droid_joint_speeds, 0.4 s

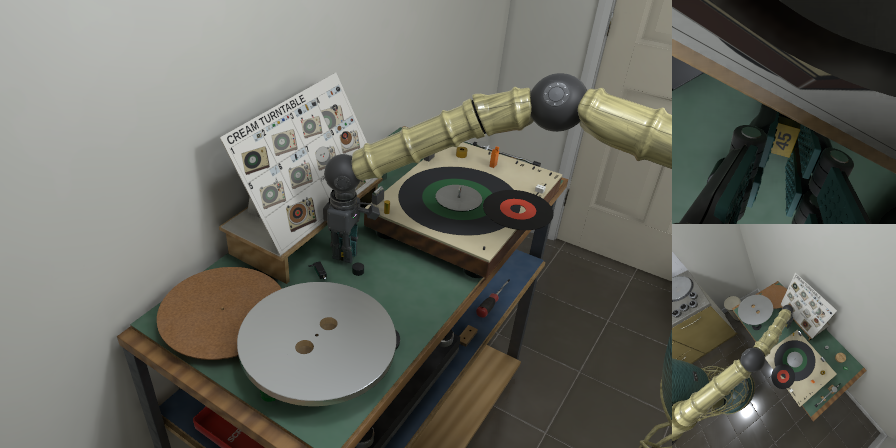R joints 100 -9 43 50 -47 -63 20, 904 175 37, -1 0 -100, 41 -91 0, 17. Torso joints 718. Base. Camera -3 988 1042, 60 -52 -60, -66 -75 -1

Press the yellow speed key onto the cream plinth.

[0.13, 0.03, 0.04, 0.07, 0.04, -0.07, 0.01, 1.00, 0.000, 0.000, 0.000, 0.000]
